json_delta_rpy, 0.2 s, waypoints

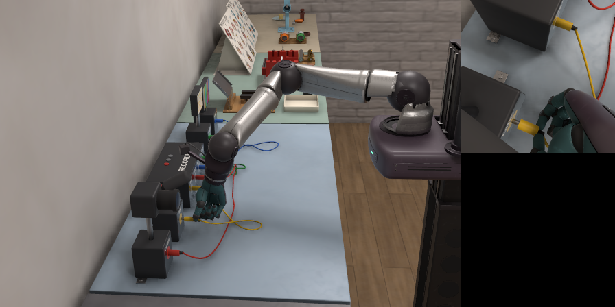R 635 226 41, 34 57 -75, -1 -80 -61, 0, tips 16 38 106, 19 58 108, 7 44 73, -10 40 65, -21 39 58. Base. Camera 364 1521 864, 11 -90 -42, -99 -11 -4

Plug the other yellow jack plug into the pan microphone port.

{"arm": {"position": {"x": 17.4, "y": -0.6, "z": 2.5}, "rotation": {"roll": 0.1, "pitch": -0.3, "yaw": 0.0}, "thumb": {"thumb_x": 3.0, "thumb_y": 15.9, "thumb_z": -8.8}, "index": {"index_x": 2.1, "index_y": -16.1, "index_z": -8.9}, "middle": {"middle_x": 0.0, "middle_y": 0.0, "middle_z": -3.0}, "ring": {"ring_x": 0.0, "ring_y": 0.0, "ring_z": -3.0}, "little": {"little_x": 1.0, "little_y": 1.0, "little_z": -3.0}}}
